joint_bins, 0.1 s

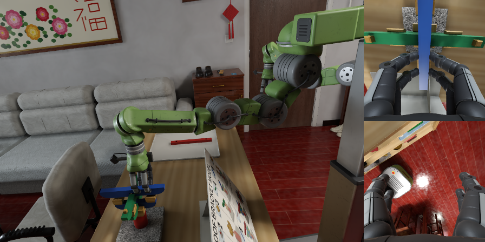R joints -22 61 1 58 109 163 165, 635 40 249, 1 4 -100, 82 -58 -2, 126, tips 18 -74 147, 18 74 147, -18 74 147, -18 -74 147. L joints 99 40 48 16 134 130 -153, -13 776 198, 0 0 -100, 99 -12 0, 15, tips 19 14 146, 18 -16 146, -18 -16 146, -18 15 146. Torso joints 708. Base. Camera -649 646 705, 91 -4 -40, -10 -99 -12

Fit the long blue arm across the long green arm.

128 128 128 128 128 128 128 255 128 128 128 128 128 128 128 128 128 128 128 128 128 127 128 129 129 127 129 0 128 128 128 128 128 128 128 128 128 128 128 128 128 128 128 128
